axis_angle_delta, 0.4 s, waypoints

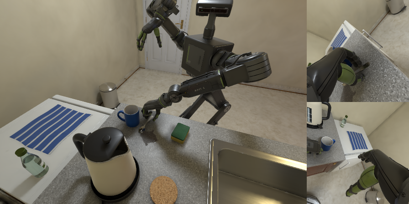R 426 9 329, 0 0 -100, 100 0 0, 96, tips 15 -12 123, 21 106 124, 4 106 125, -13 107 122, -28 104 102. L 523 220 21, 18 5 -98, -59 80 -6, 27, tips 15 -26 125, 23 -68 125, 6 -68 125, -10 -40 66, -22 -39 60. Camera 738 718 559, -33 -71 -62, -91 42 0

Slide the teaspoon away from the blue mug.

right position: 0.0 0.0 0.0; rotation: 0.77 -0.61 -0.19 0.1
left position: 0.0 0.0 -0.2; rotation: -0.01 -0.04 1.00 0.2; gripper: 2.7; thumb: 0.0 0.0 0.0; index: 0.0 0.0 0.0; middle: 0.0 0.0 0.0; little: 0.0 0.0 0.0
